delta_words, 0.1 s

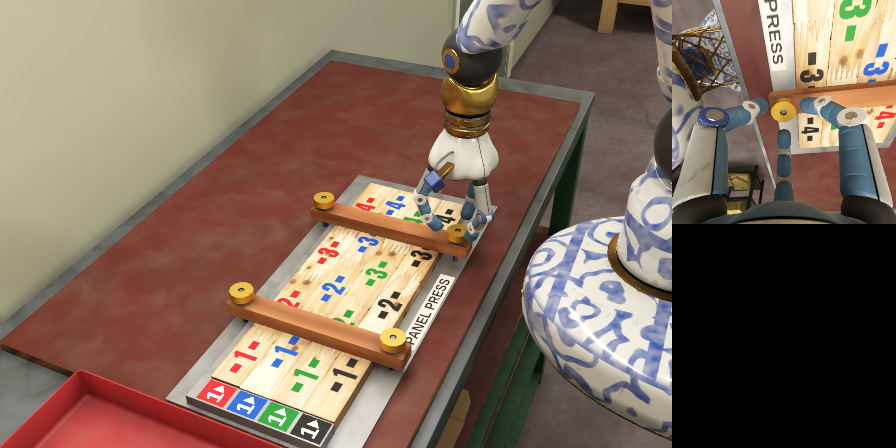R 153 634 890, -1 100 0, -47 -1 89, 43, tips 0 -29 147, 26 14 146, -25 15 147. Base. Camera 722, -2 58 81, 100 3 0

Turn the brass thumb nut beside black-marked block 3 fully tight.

R right 1 down 15 tipaway 0 close 1t500500500i500500500m500500500 B500500500
